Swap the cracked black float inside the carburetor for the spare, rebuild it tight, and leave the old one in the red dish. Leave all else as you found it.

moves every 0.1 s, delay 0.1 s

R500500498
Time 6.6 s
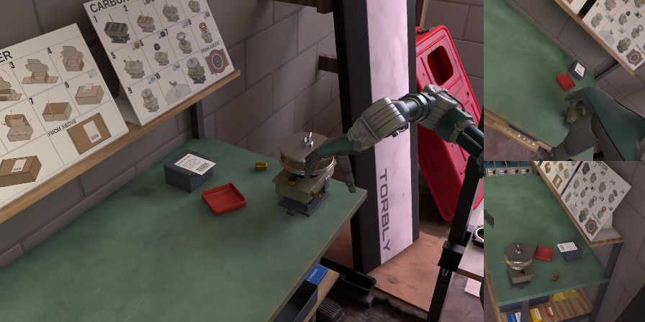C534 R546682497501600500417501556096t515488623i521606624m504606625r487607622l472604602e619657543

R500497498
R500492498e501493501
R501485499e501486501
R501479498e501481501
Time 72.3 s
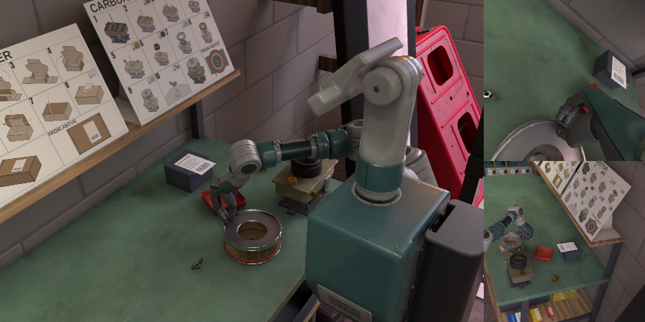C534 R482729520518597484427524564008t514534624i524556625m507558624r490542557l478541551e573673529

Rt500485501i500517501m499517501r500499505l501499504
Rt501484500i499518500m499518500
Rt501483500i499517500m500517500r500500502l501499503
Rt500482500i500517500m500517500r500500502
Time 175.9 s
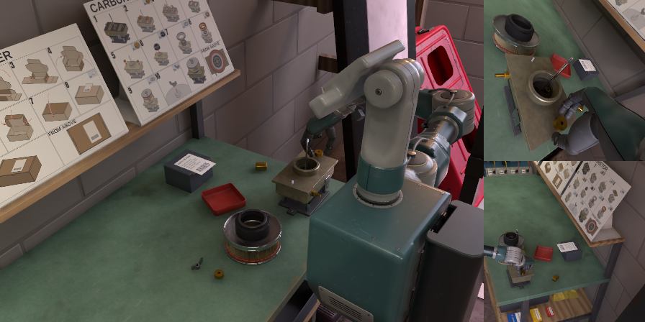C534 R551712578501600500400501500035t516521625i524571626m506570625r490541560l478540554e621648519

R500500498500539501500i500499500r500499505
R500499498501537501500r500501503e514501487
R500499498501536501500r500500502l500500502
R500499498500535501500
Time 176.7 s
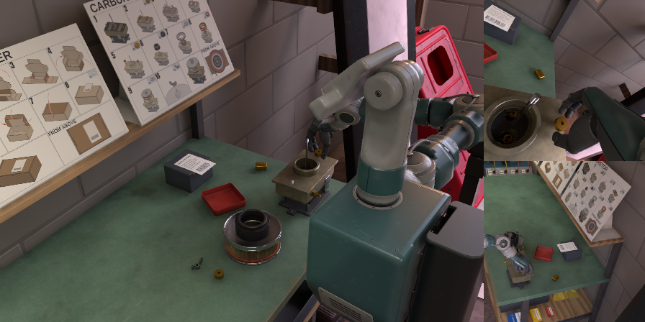C534 R551713578500600500457500590033t516523625i524570625m506571625r490540566l479539560e631647511

R500499499499549500500
R500499499500554500500e467500525
R499499498500556500500
R500500498499557500500
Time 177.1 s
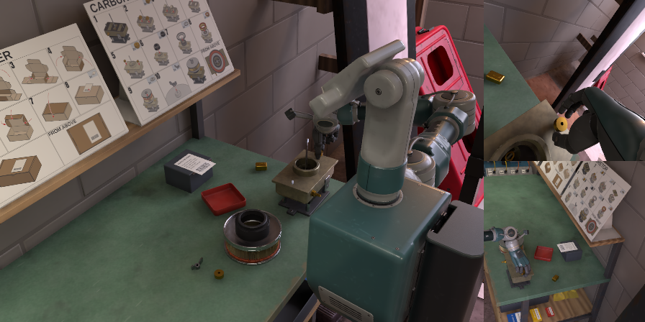C534 R551712579499600501530500596033t515523625i524570625m506571625r490540566l479539560e621648519

R501501498498557500500
R501500498498557500500e454495521
R500500497498557500500
R500496498499557500500
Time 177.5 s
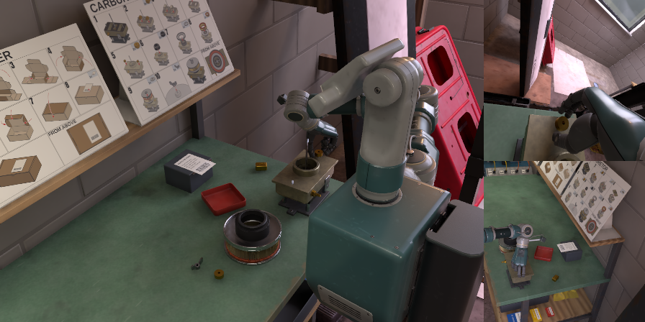C534 R552713579499600501591501541033t515523625i524570625m506571625r490540566l479539560e603649528

R501500496498556500500e462505510
R501499497499545500500
R500498498499524500500
hold
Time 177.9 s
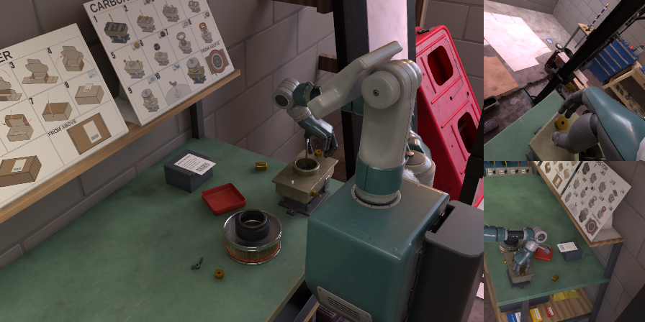C534 R552712579500600501596500471033t515523625i524570625m506571625r490540566l479539560e588649532

R500499498500500500500
hold
Rt500506500i500495500m500495500
hold
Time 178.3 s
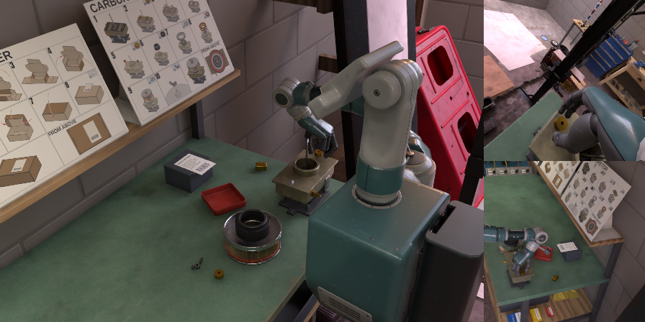C534 R552712578500600500595500469033t516523625i524570625m506571625r490540566l479539560e587650532

Rt499506500i500494500m500495500
R500499498500499500500t499506500i500494500m500495500
Rt500500499i500494500m500495500
R501499498500499500500i499499500m500495500
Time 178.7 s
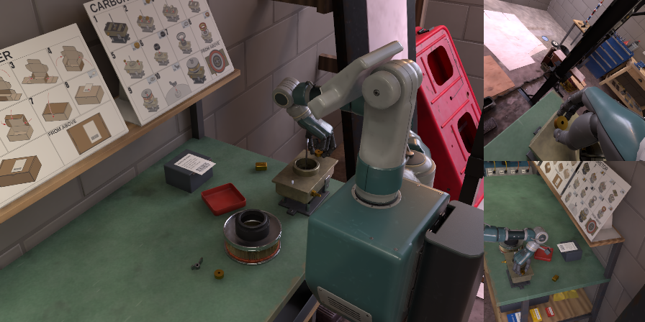C534 R552712578500600500595500470020t515529625i524564626m506564626r490540566l479539560e587650532

Rt500505499i499497499m500499499
R500499498501498500500t501515497i499494498m500497498r500500499l500500498
R499499498501493500500t502521494i499491497m500494497r500500497
R500499499500486500500t501517495l501500497
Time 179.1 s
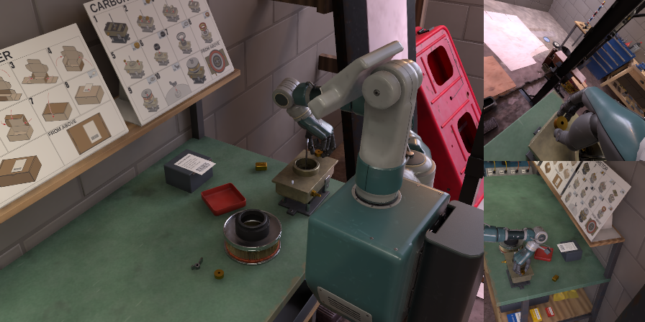C534 R552712578500600501596500473018t515530625i524563626m506562625r490540565l479539559e588650532

R501499499500474500500r500500497
R501499499501459500500i498490497r500500497l501501497
R501499499501449500500t501516495r500500497e532495492
R500498499501446499500t502517495i498490497m500493497r500500497l500500498
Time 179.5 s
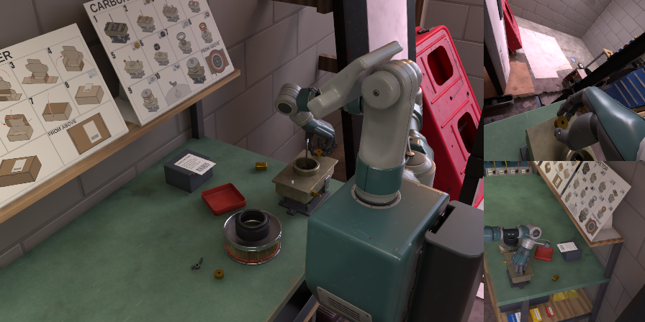C534 R552712578500600500598500520017t515530624i524563626m506562625r490540561l479540555e594649531

R500498499501445499500t502520494i498489497m500492497r500500497l500500498
R500499500501445500500t502521493i498488496m500491496l500500498
R500499499501445500500r500501498l500501498
R500498499501445500500
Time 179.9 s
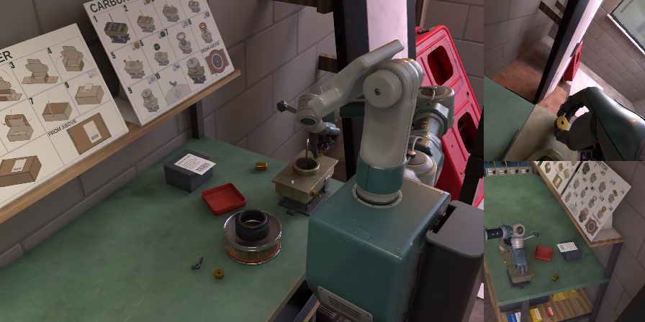C534 R552713578500600500551500586017t515530624i524562626m506561625r490540558l479540553e611648524

R499499499501447500500m500492497l500501499
R499499499501450500500r499501499l500501499
R500499499501453500500
R500499499501458500500e515501486
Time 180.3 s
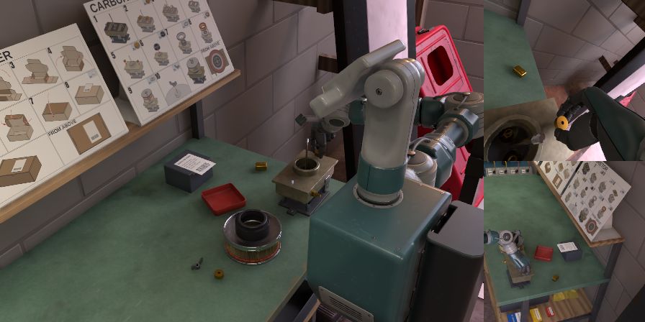C534 R551713578501600500476501597017t515530624i524562626m506562625r490541557l478541551e627647515

R500499499501463500500r500502499
R500499499500465500500
R500499499500465500500
R500499499501465500500
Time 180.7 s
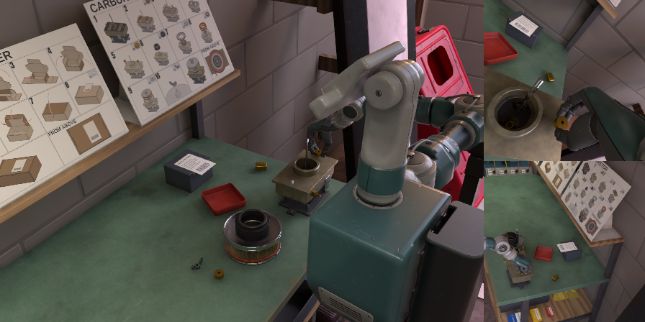C534 R551713578501600500428501569017t514530624i525562626m507562625r490543556l478542551e632647511

R500499499501465500500
R499499498500463500500
R499499498500460500500
R499499498500456500500
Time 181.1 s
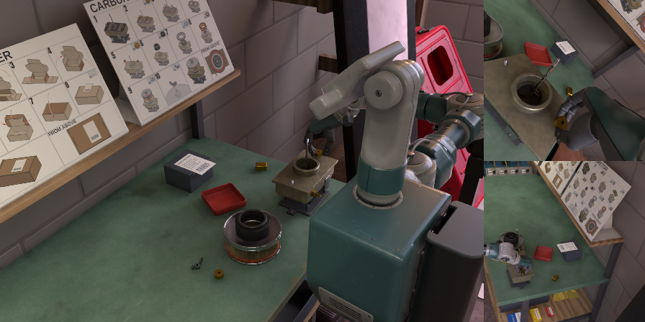C534 R551713578500600500402500522017t514530624i525562626m507562625r490543556l478542551e628648514

R499499498501451499500
R499499498501446499500t504521493m499491496
R499499498500444499500
R499499498500444499500
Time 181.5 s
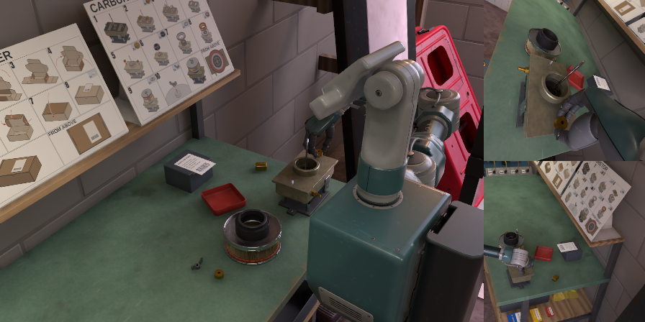C534 R551712578499600501413500450017t516530624i525563626m506561625r490543556l478542551e614649523

R499499497500445498500e437493522
R500499497500452498500
R500497498500472498500t500521493m500493497
R500497497
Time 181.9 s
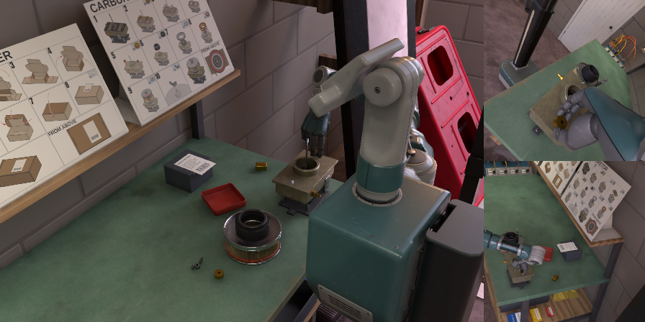C534 R551712579499600501469500405016t518531624i525563626m506560625r490543556l478542551e591648531

R501495497500498499500
R501494497
R500494497
R500494497
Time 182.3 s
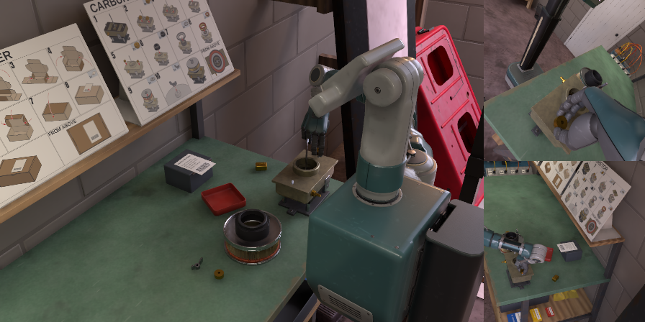C534 R551710579499600500472500404016t517531624i525563626m506561625r490543556l478542551e589648532

R500494497t499520493
R501495497
hold
hold
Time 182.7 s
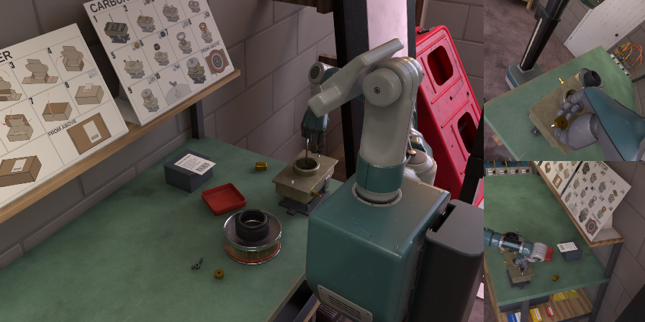C534 R551708578500600500472500404016t515531624i525563626m506562625r490543556l478542551e589647532

hold
R500499498
hold
R500490498
R501477497
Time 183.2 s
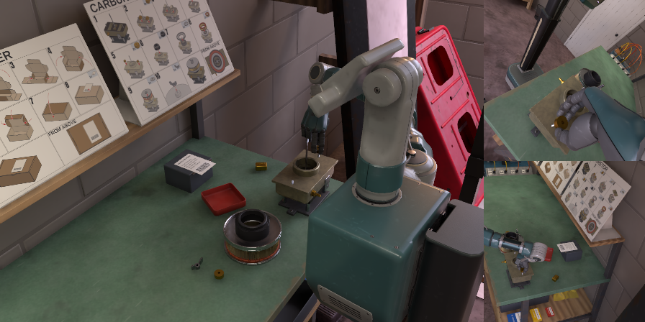C534 R551708579500600500472500404016t514531624i525563626m506562625r490543556l478542551e589647532

R501462497e499485500
R500452497
R496448494500501500500t503520493
R491450490500503500500e499481499
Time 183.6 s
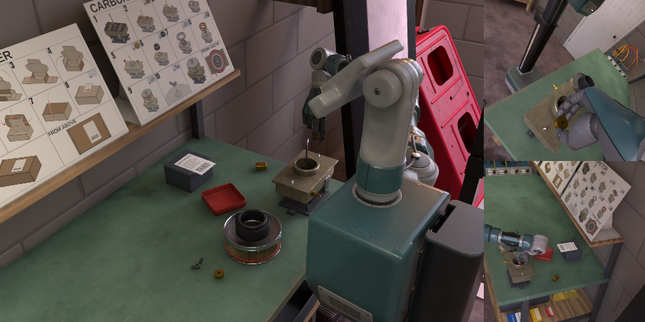C534 R551694579500600501472500404016t514531624i525563626m506562625r490543556l478542551e591641531

R480465482500508500500e505483498
R467486473500512500500e511494497
R461506469499514500500e511501497
R460517469499515500500
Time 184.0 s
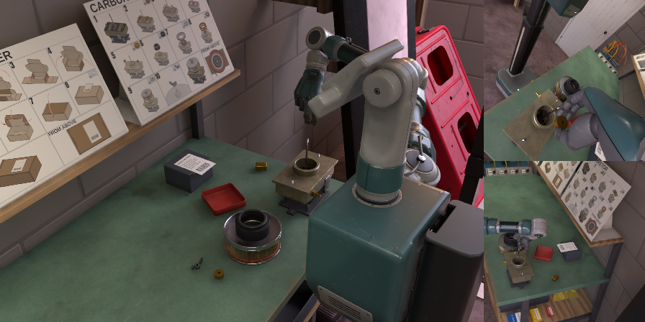C534 R543680572500600501462501408016t515531624i525563626m506562625r490543556l478542551e595635530

R460521469500515501500
R460522468500515501500
R461522468500515501500
R461522469500514501500
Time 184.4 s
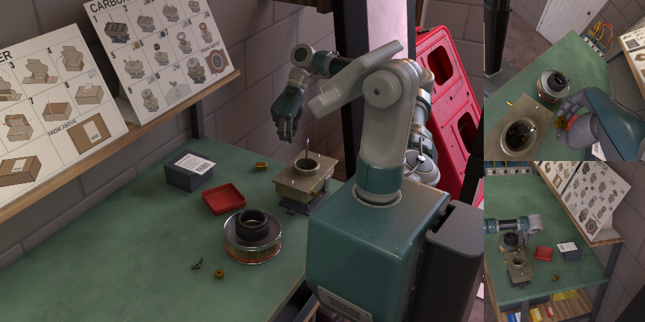C534 R525688559501600501443501418016t515531624i525563626m506562625r490543556l478542551e598638529

R460522469500514501500e494502502
R459523469500515502500e493501502
R460522469500515502500e490502503
R461523469500514501500e485502504
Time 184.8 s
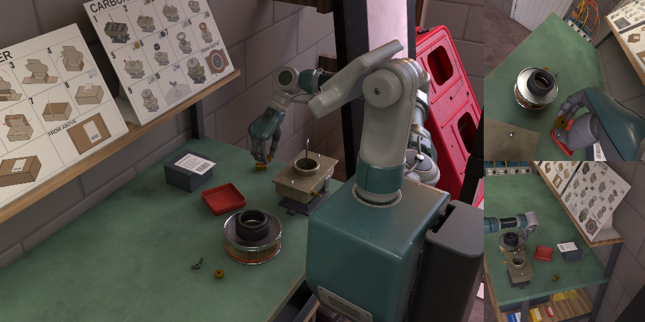C534 R508698546501600501427501432016t515531624i525563626m506562625r490543556l478542551e596639530

R460523469500514501500e482501504
R460523468500515501500e476501505
R460522468500515501500e474498504
R460522468500514501500e466497504
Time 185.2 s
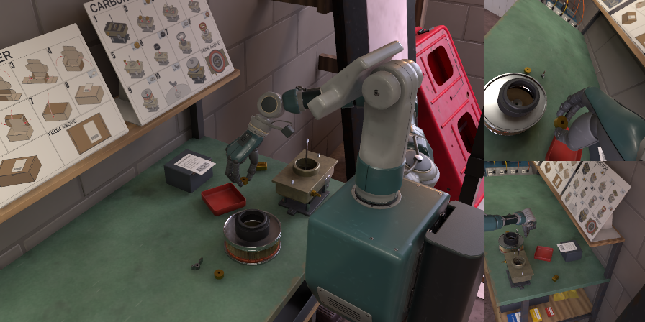C534 R491707533501600500414501449016t515531624i525563626m506562625r490543556l478542551e587639532

R460523469500514501500e462494502
R460523468500514502500e458494500
R460523468501515501500e455500498
R460522468500514501500e456508497
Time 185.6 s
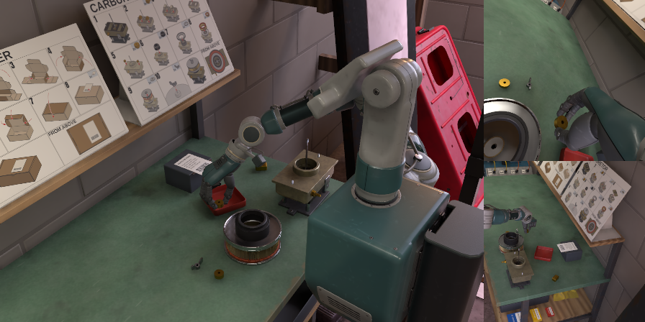C534 R474717520501600500405501469016t515531624i525563626m506562625r490543556l478542551e571635532

R465527471500512501500e460520496
R473534477500510501500e468527496
R484534486500506501500e476524496
R493529494
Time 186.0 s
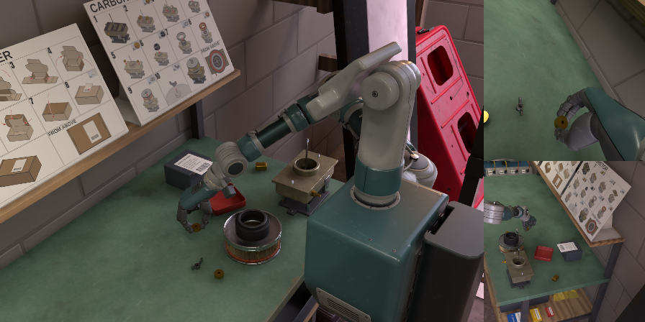C534 R460729509501600500401501487016t515531624i525563626m506562625r490543556l478542551e554642531

R499519497
Rt502519494i497487496
R500501498
hold
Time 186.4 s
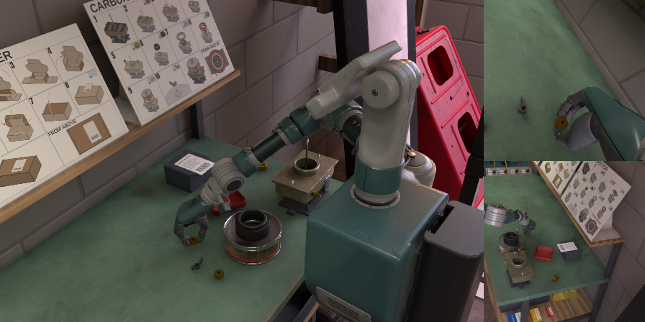C534 R458737508500600500401500489016t515531624i525563626m506562625r490543556l478542551e550647530

hold
hold
R501505499500501501500
R501511500
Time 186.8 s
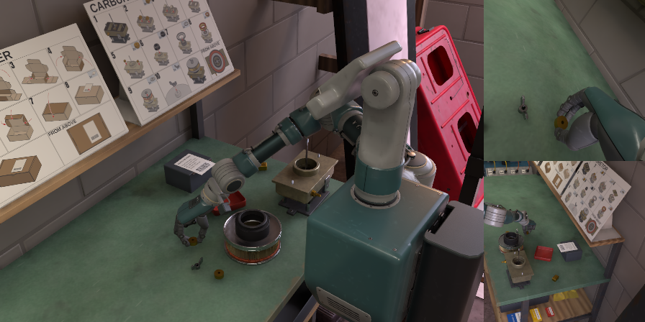C534 R458738508500600500401500489017t515531624i524563626m506562625r490543556l478542551e550647530

R501511500500500501500
R500508499
R500504498
hold
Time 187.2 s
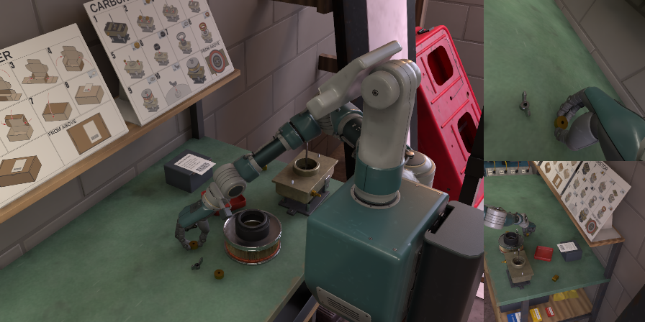C534 R458742508499600500401499489016t515531624i524563626m506562625r490543556l478542551e550651530

hold
Rt501510497i499493498m500496498
Rt501500500i500500501m500499500
Rt500499500i500501500m500501500
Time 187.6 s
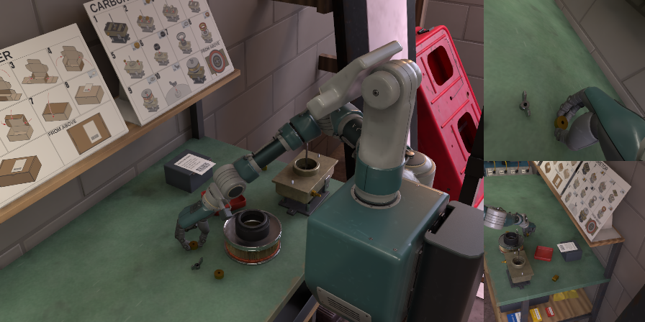C534 R458742508499600500401499489017t515530624i524563626m506562625r490543556l478542551e550651530

Rt500499500i500502500m500502500
Rt500499500i500502499m500502500
Rt500498500i500503500m500503500
Rt500492500i499508500m500509500r500498504l500500502
